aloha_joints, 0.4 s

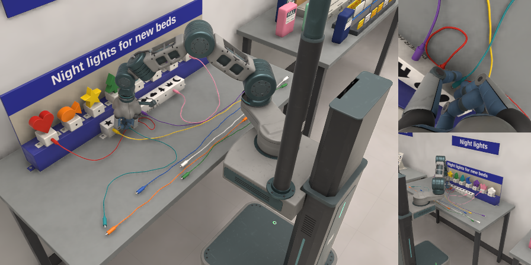R joints 27 -70 44 83 8 46 -54, 588 240 33, 16 2 -99, -2 100 2, 3, tips 0 -21 157, -16 0 128, 0 1 145, 22 0 96. Torso joints 576. Base. Camera -391 924 1056, 49 -56 -67, -75 -66 0
[0.466, -1.230, 0.764, 1.442, 0.136, 0.802, -0.935, 0.02, 0.000, -0.021, 0.157, -0.016, 0.000, 0.128, 0.000, 0.001, 0.145, 0.022, 0.000, 0.096, 0.576, 0.000, 0.000, 0.000]

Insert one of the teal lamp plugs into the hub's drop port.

[0.459, -1.214, 0.772, 1.428, 0.137, 0.805, -0.944, 0.00, 0.000, -0.006, 0.149, -0.017, 0.000, 0.127, 0.000, -0.012, 0.135, 0.023, 0.000, 0.099, 0.576, 0.000, 0.000, 0.000]
